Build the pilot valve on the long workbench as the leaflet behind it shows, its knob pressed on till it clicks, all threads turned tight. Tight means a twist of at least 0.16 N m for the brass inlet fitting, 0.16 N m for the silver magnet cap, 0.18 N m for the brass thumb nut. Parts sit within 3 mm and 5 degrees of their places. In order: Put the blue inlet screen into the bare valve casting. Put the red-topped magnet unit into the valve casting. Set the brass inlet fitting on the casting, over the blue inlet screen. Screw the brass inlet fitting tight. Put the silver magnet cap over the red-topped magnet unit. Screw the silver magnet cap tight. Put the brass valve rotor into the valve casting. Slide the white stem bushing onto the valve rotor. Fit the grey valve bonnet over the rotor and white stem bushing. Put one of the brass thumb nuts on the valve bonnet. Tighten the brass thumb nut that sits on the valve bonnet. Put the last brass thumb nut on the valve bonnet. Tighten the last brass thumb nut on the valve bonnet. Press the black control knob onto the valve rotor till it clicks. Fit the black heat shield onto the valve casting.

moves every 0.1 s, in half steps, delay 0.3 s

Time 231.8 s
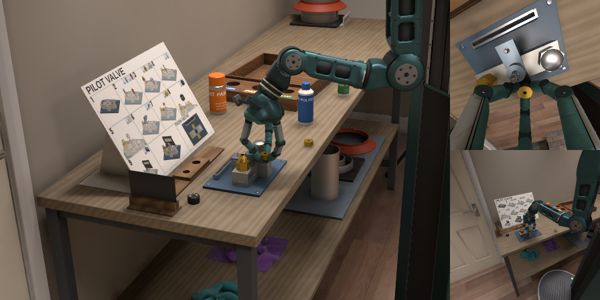C523 R518680651500600500597500525022t500481651i517510652m483510652e600629654

R498500499499394502500t500498501i501501501m499501501
R497498500499434502500t500502499i496497498m504498498
R499500502500484500500t500506498i490494496m509495496
R502500501501546498500t500510496i487492493m513492493
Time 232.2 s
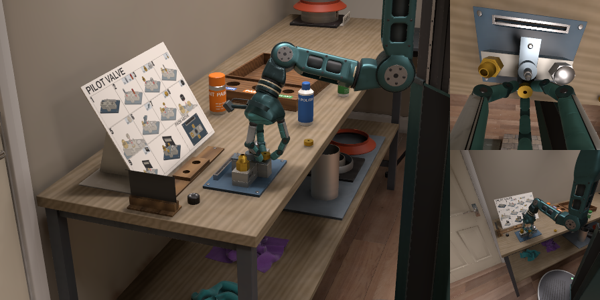C523 R518680651501600500573499569024t500479651i517510652m482510652e595630654

R501500498500590500500t500506498i490494495m510494495
R501500498500610500500t500503499i493496497m508496497
R501498498499606502500i494497497m506497497
R500498497500570503500t500501499i498499499m502499499
